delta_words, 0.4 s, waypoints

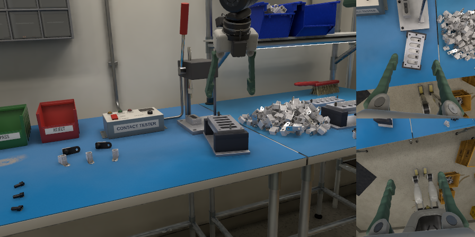R 365 -41 572, 0 100 0, 94 0 35, 124. L 133 152 802, -3 94 35, 100 0 9, 100. Camera 320, -1 27 96, 100 5 0

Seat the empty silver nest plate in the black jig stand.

R right 0 L right 1 up 8 near 6 tipaway 0
